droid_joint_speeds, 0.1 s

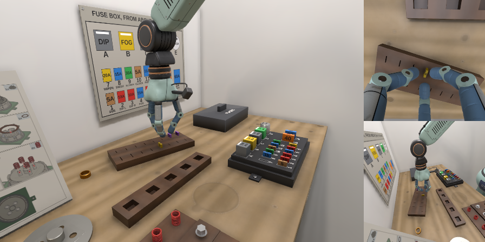R joints 15 36 84 2 52 -65, 537 -145 78, -1 0 -100, 66 75 0, 21, tips 0 -18 147, 16 9 146, -16 10 146. Torso joints 273. Base. Camera 241 308 282, 44 -84 -31, -89 -45 -4

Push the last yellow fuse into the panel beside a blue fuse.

[-0.06, 0.18, -0.22, -0.08, 0.04, -0.41, 0.86, 0.000, 0.000, 0.000, 0.000, 0.000, 0.000, 0.000, 0.000, 0.000, 0.000, 0.000, 0.000, 0.00]
